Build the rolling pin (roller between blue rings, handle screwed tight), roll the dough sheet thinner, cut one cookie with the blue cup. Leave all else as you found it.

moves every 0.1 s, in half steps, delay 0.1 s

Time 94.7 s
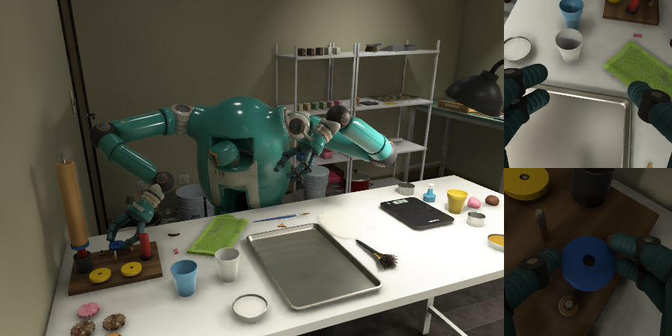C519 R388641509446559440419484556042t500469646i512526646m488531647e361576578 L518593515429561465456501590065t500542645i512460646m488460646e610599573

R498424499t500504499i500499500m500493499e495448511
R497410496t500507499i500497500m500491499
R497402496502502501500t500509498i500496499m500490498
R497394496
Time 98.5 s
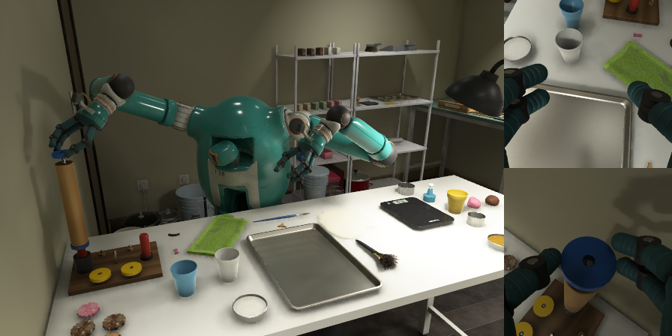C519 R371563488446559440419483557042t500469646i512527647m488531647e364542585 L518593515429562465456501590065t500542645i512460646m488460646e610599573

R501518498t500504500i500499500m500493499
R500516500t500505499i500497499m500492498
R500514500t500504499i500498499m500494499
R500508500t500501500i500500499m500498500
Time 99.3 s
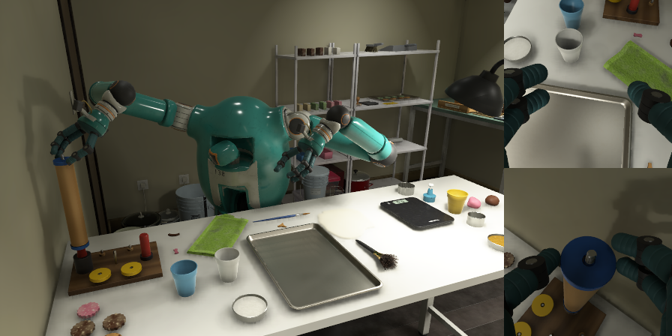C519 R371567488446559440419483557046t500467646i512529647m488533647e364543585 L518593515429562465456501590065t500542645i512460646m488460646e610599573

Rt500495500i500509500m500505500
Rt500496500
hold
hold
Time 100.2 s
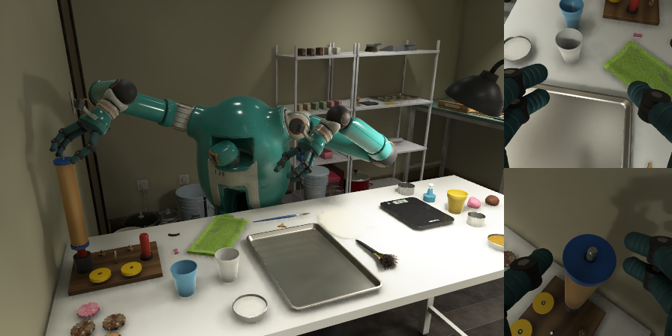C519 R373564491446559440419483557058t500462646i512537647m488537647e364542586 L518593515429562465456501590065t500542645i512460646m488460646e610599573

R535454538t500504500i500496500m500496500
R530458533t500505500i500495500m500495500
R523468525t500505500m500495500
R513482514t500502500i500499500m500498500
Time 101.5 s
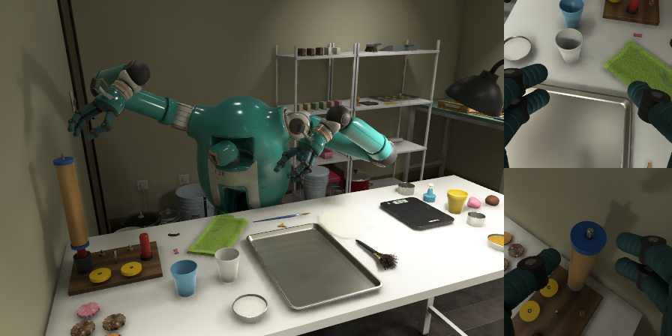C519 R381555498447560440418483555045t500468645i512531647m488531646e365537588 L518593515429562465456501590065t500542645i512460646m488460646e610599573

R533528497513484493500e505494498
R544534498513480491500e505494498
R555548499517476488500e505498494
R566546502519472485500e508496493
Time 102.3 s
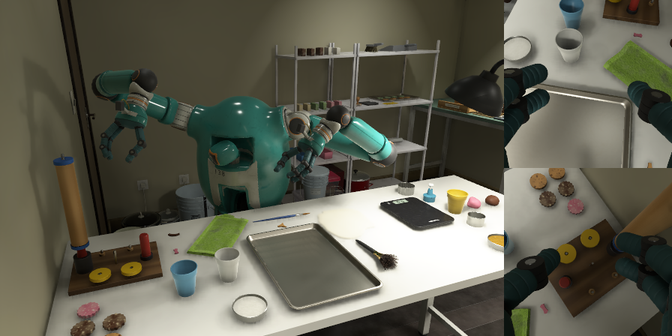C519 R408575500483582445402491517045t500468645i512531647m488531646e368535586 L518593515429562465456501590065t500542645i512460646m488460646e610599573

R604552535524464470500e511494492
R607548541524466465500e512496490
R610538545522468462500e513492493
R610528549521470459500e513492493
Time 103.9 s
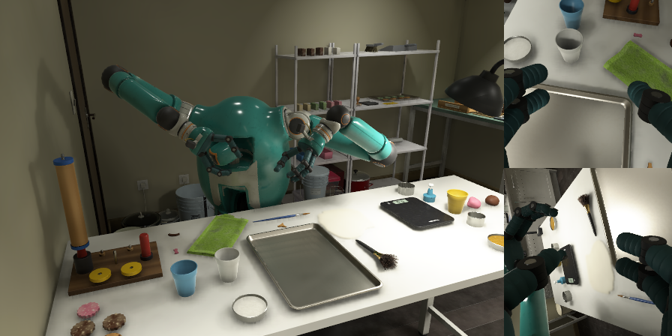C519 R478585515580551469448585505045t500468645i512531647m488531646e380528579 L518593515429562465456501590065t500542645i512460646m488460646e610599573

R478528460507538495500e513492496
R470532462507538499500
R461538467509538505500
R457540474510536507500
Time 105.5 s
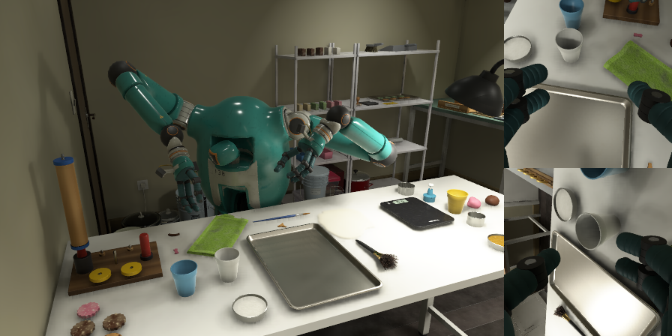C519 R452609501535569437457572555045t500468645i512531647m488531646e386525577 L518593515429562465456501590065t500542645i512460646m488460646e610599573

hold
R500502500502500501500
R496504507507502504500
R490502515511504505500
R488500519515506505500
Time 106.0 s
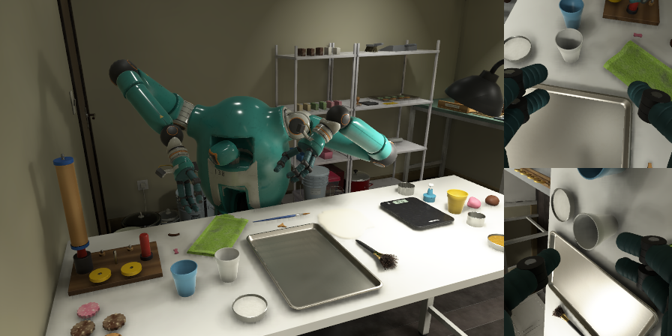C519 R451610503533573440457568559045t500468645i512531647m488531646e390521579 L518593515429562465456501590065t500542645i512460646m488460646e610599573

R487506520517506506500e561452513
R489506521517504506500e581450517 Le500502500
R484502514514508507500e551466515
R478498518520512510500e472508506
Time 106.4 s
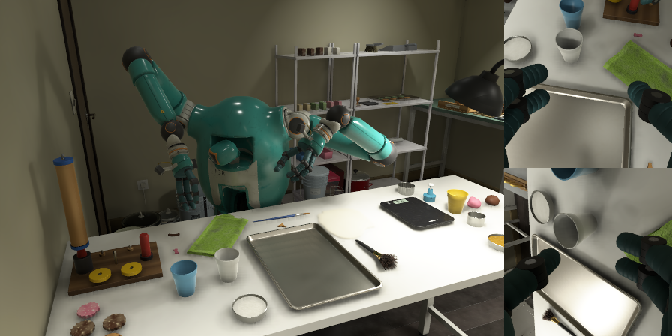C519 R448611507528580447456560567045t500468645i512531647m488531646e403512582 L518593515429562465456501590065t500542645i512460646m488460646e610599573

R474504534529510510500e425534498
R471510539533510510500e436536494
R473510536532510512500e457530492
R478504534530510511500e468526493
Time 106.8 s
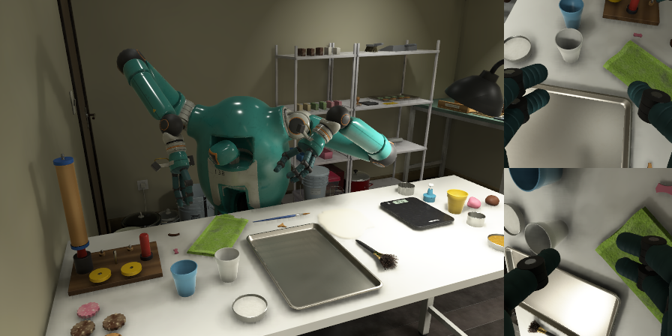C519 R442613514517591463458540581045t500468645i512531647m488531646e390518581 L518593515430562465456501590065t500542645i512460646m488460646e610599573

R477504536530510511500e476526490 Le500500500
R473508536529510513500e481526488
R475506532528510512500e490520488
R476510530529510510500
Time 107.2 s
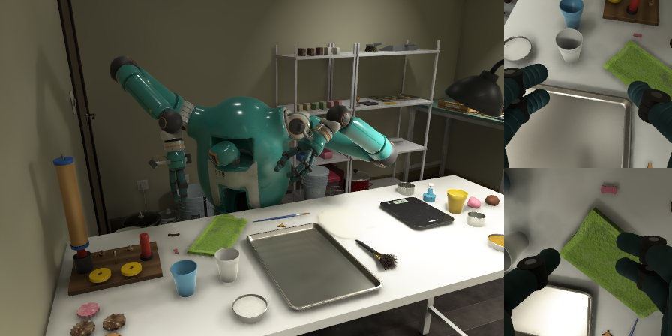C519 R436614523506599486463515592045t500468645i512531647m488531646e386523579 L518593515429561465456501590065t500542645i512460646m488460646e610599573

R480510526524508510500
R486500518516506508500
R491502513511504505500
hold
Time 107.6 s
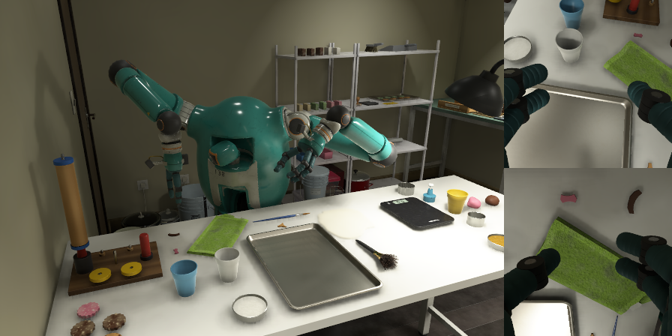C519 R432615528500600500467500594045t500468645i512531647m488531646e387525577 L518593515429562465456501590065t500542645i512460646m488460646e610599573

hold
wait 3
R498500499
hold
hold
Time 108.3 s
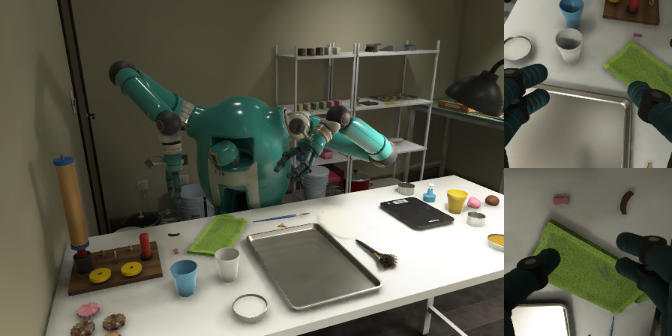C519 R432615528499600500467500594045t500468645i512531647m488531646e387525577 L518593515429562465456501590065t500542645i512460646m488460646e610599573

hold
B500498501
B501493504
B501486509
R496502500 B502479513
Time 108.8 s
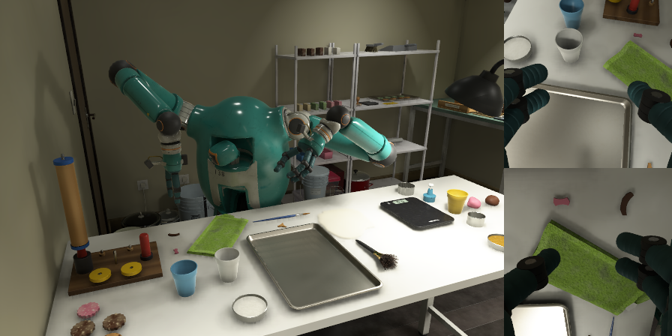C519 R431615528499600500466500594045t500468645i512531647m488531646e384525576 L517593516430561464455501589065t500542645i512460646m488460646e607599575

B502473517
B502470519
B503469520
B503469520
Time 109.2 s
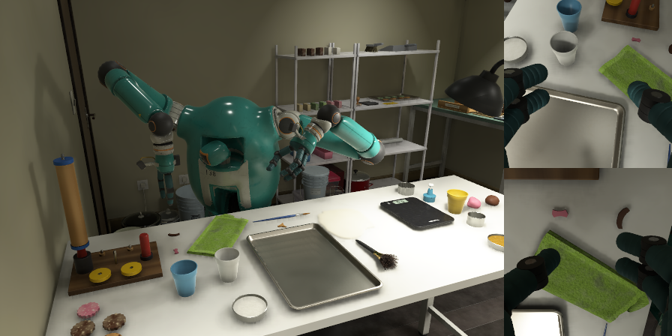C519 R423615527499600500461500592045t500468645i512531647m488531646e375525573 L510593520432561460450501587065t500542645i512460646m488460646e597599584

B503471519
B502476516
B501482511
B501490507
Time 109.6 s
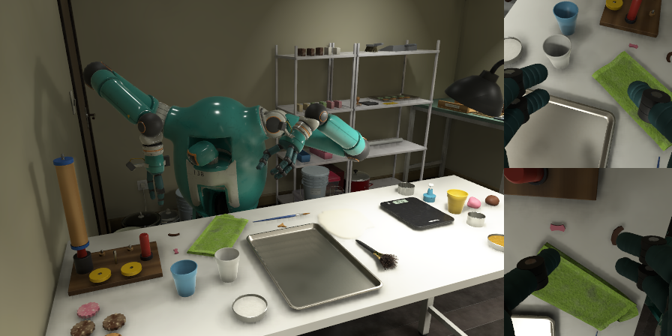C519 R417615526500600500457500590045t500468645i512531647m488531646e367525569 L505593523434562457446501584065t500542645i512460646m488460646e588599591

B502496504
B507494506
B517487512
B527479520
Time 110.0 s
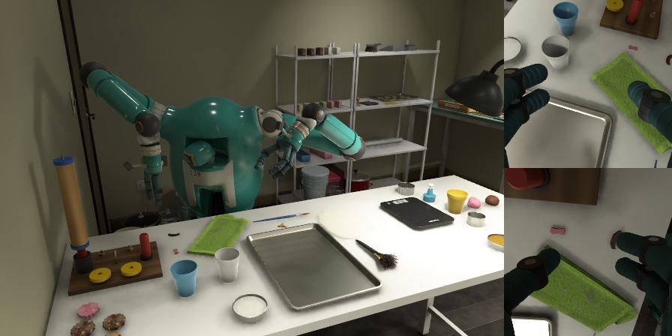C519 R417615523499600500454500589045t500468645i512531647m488531646e364525564 L504593522435561455444501583065t500542645i512460646m488460646e585599591

B534474525
B535472527
B532474525
B526479520
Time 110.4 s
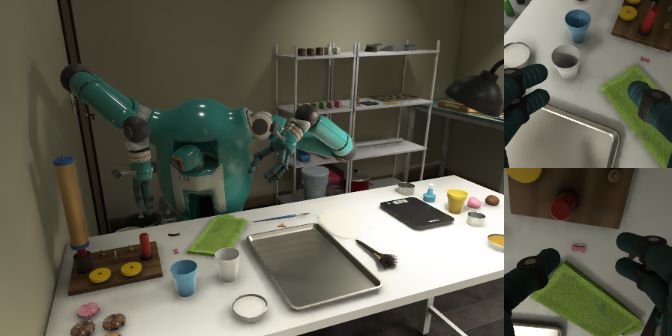C519 R411616505499600500447499585045t500468645i512531647m488531646e357525544 L498593511439562450437501578065t500542645i512460646m488460646e575599588

B517487513
hold
R504498505500500500500
hold
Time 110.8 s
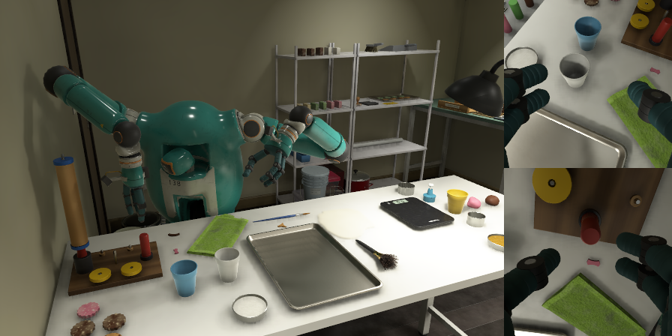C519 R410616500500600500445499584045t500468645i512531647m488531646e355525537 L497593508440562449436501576065t500542645i512460646m488460646e572599587

hold
hold
hold
hold
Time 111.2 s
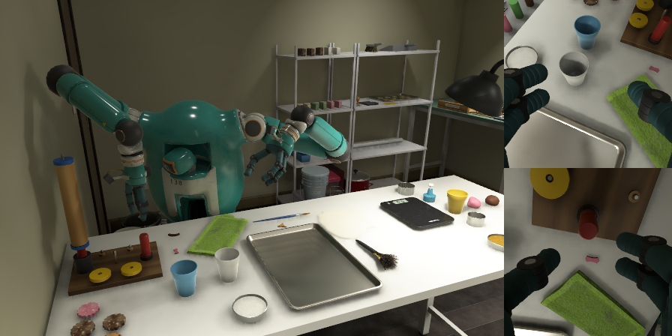C519 R410615501500600500445500584045t500468645i512531647m488531646e355525538 L497593509440562449436501577065t500542645i512460646m488460646e572599587

hold
hold
hold
R500516500i500499499
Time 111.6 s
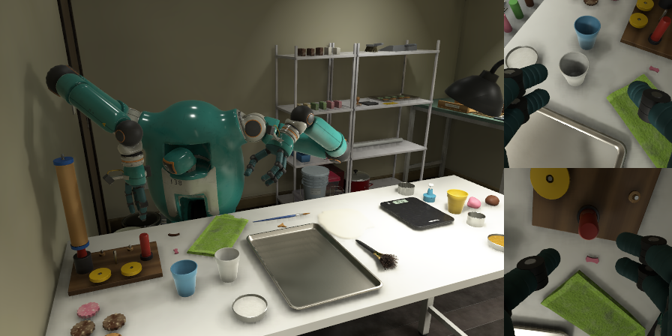C519 R410615501500600500445500584045t500468645i512531647m488531646e355525538 L497593509440562449436501577065t500542645i512460646m488460646e572599587

R502532501t500504499i500496499m500497500
R502540501t500503500i500497500
R500540500t500505499i500496499m500496499
R500540500t500500501i500499500m500499500e511514488
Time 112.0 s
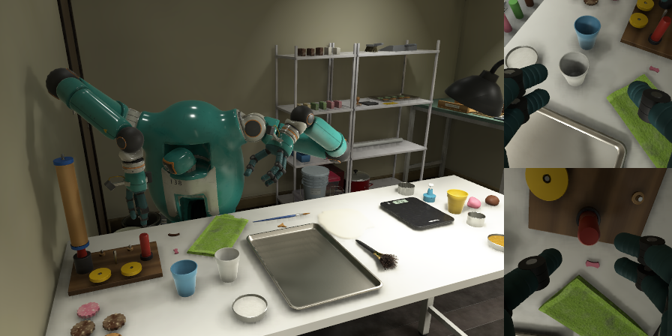C519 R410623501500600500445499584039t500471645i512528646m488528646e356529535 L497593509440562449436501577065t500542645i512460646m488460646e572599587

R502540501e513512488
R502540501t500499501i500501501e511514488
R502540501e509518487
R503536499
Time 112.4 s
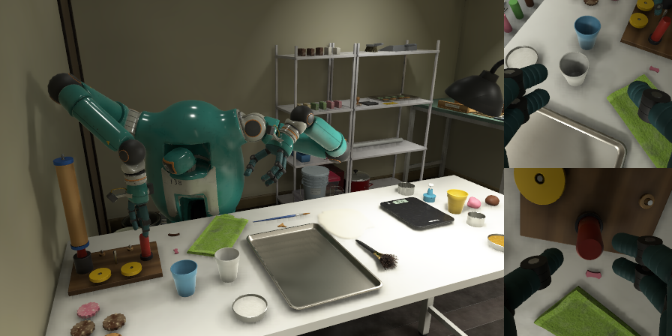C519 R411631501499600501446499584040t500471646i512528646m488528646e358532532 L497593509440562449436501577065t500542645i512460646m488460646e572599587

R501532498
R500522500
hold
hold
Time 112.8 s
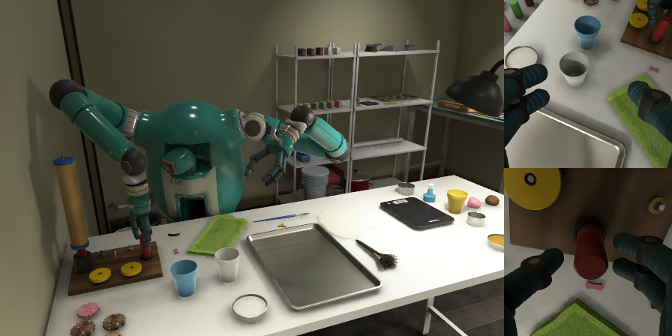C519 R411637501500600500446499584040t500471646i512528647m488528646e359535530 L497593509440562449436501577065t500542645i512460646m488460646e572599587

Rt500505500i500495500m500497501e492506498
Rt500513500i500488500m500489501
Ri500488500m500488500
Rt500508500i500489500m500487500
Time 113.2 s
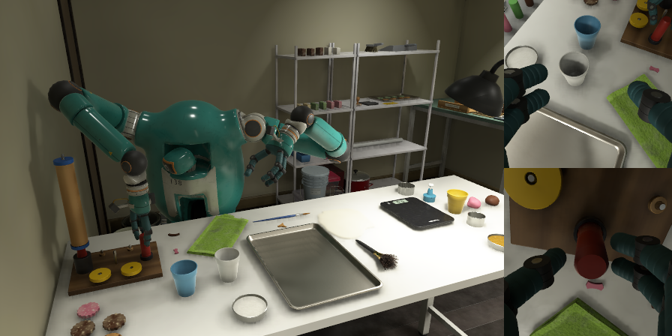C519 R411637501500600500446499584027t500478646i512522647m488523647e358536530 L497593509440562449436501577065t500542645i512460646m488460646e572599587

Rt500505500m500493500
Rt500505498i500498499m500497499
R500502500t500512495i500495497m500493496
Rt500517492i500490495m500489494
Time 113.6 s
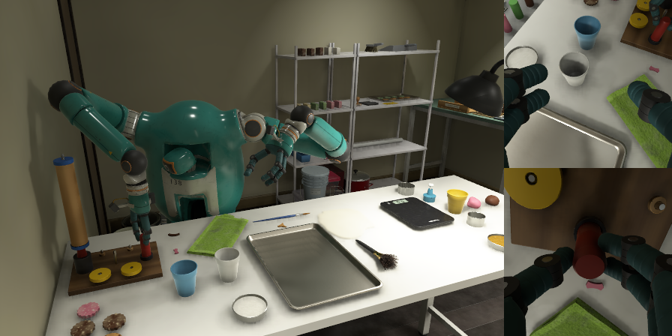C519 R411636501500600500446500584018t500482646i512517647m488519647e358536530 L497593509440562449436501577065t500542645i512460646m488460646e572599587

Ri500489496m500487495
Rt500516493i500488496m500486495
hold
hold
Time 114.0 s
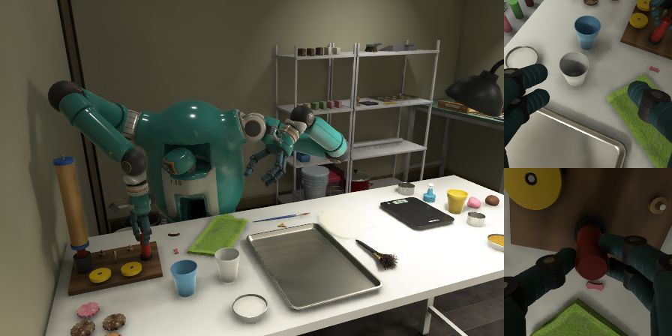C519 R411637501500600500446500584017t500484645i512516646m488519647e358536530 L497593509440562449436501577065t500542645i512460646m488460646e572599587

hold
hold
R502498501
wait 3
R500484500
R500466500
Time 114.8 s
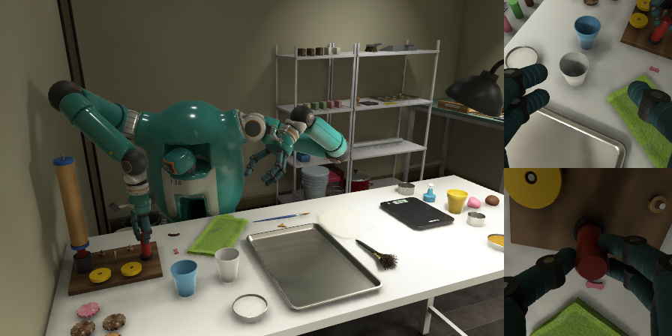C519 R411635501500600500446499584017t500484645i512516646m488519647e358535530 L497593509440562449436501577065t500542645i512460646m488460646e572599587

R500456500e490478515
R500456500e492476516
R498456499500502500500e492478516
R498450499500506500500e491478518
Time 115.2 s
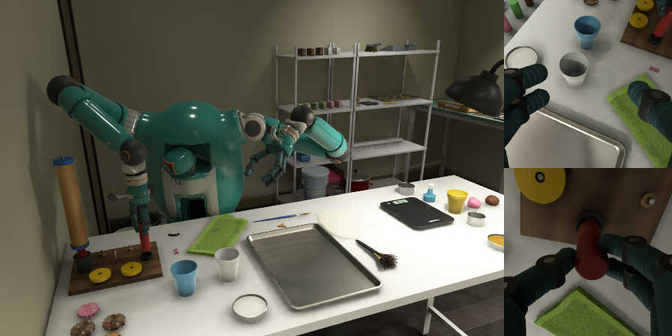C519 R411626501500600500446500584017t500484645i512516646m488519647e356530534 L497593509440562449436501577065t500542645i512460646m488460646e572599587

R496434498500512500500e487470525
R496420500500518500500e488468528
R494408499500520500500e488464532
R492400498500522500500e491460536
